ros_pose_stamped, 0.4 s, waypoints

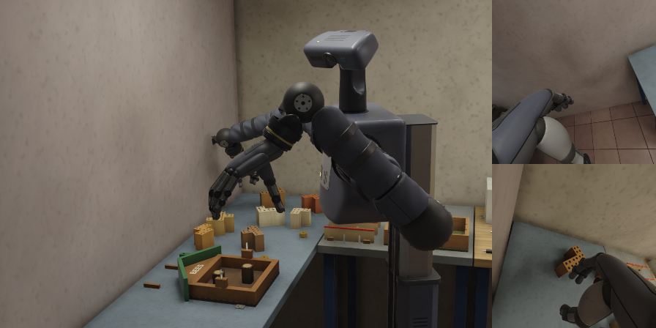R 294 -777 122, 0 0 -100, -80 -60 0, 44, tips 15 17 124, 24 77 125, 6 76 125, -10 40 66, -22 39 59. L 354 495 427, 0 0 -100, -100 0 0, 96, tips 15 12 123, 21 -106 124, 4 -106 125, -13 -107 122, -28 -104 102. Base. Camera 410 1638 797, -5 -97 -24, -100 6 -4
right_pose: {position: {x: 0.2936, y: -0.7769, z: 0.1224}, orientation: {x: 0.894, y: -0.448, z: 0.002, w: 0.001}}
right_gripper: {position: 0.0442}
right_thumb: {thumb_x: 0.0151, thumb_y: 0.0174, thumb_z: 0.1242}
right_index: {index_x: 0.0236, index_y: 0.0768, index_z: 0.1252}
right_middle: {middle_x: 0.0059, middle_y: 0.0763, middle_z: 0.1253}
right_ring: {ring_x: -0.0101, ring_y: 0.0398, ring_z: 0.0656}
right_little: {little_x: -0.0217, little_y: 0.0393, little_z: 0.0592}
left_pose: {position: {x: 0.3540, y: 0.4949, z: 0.4272}, orientation: {x: 0.707, y: -0.708, z: 0.000, w: 0.000}}
left_gripper: {position: 0.0960}
left_thumb: {thumb_x: 0.0150, thumb_y: 0.0120, thumb_z: 0.1231}
left_index: {index_x: 0.0211, index_y: -0.1057, index_z: 0.1242}
left_middle: {middle_x: 0.0040, middle_y: -0.1062, middle_z: 0.1253}
left_ring: {ring_x: -0.0126, ring_y: -0.1069, ring_z: 0.1215}
left_little: {little_x: -0.0282, little_y: -0.1044, little_z: 0.1022}
base: {forward: 0.0000, left: 0.0000, turn_left: 0.000}

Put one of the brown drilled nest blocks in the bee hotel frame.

right_pose: {position: {x: 0.2525, y: -0.8019, z: 0.1138}, orientation: {x: 0.969, y: -0.246, z: 0.001, w: 0.000}}
right_gripper: {position: 0.0444}
right_thumb: {thumb_x: 0.0152, thumb_y: 0.0172, thumb_z: 0.1242}
right_index: {index_x: 0.0236, index_y: 0.0770, index_z: 0.1252}
right_middle: {middle_x: 0.0059, middle_y: 0.0765, middle_z: 0.1253}
right_ring: {ring_x: -0.0102, ring_y: 0.0399, ring_z: 0.0654}
right_little: {little_x: -0.0213, little_y: 0.0385, little_z: 0.0593}
left_pose: {position: {x: 0.3538, y: 0.4950, z: 0.4272}, orientation: {x: 0.707, y: -0.708, z: 0.000, w: 0.000}}
